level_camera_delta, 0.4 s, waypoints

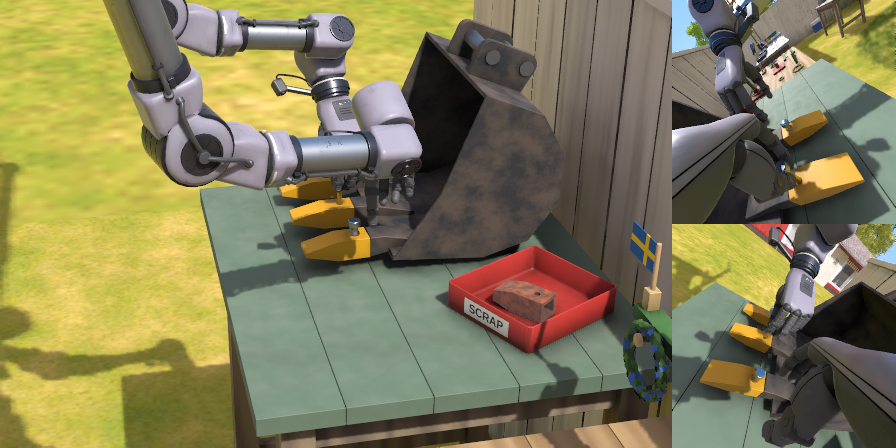R 59 761 1558, 0 100 -1, 11 1 99, 61, tips 15 9 124, 24 84 126, 5 84 126, -14 84 122, -36 85 110. L 2 786 1709, 2 100 -4, -40 4 91, 6, tips 15 -36 124, 21 -57 126, 5 -57 125, -11 -51 122, -29 -53 110. Base. Camera 879, 0 45 89, 100 0 0

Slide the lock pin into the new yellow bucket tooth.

R500500500t499499500i500500500m500500500r500500500l500500500 L501506500500500500494t502484494i499510496m500511494r500500500l500500500 B500500500
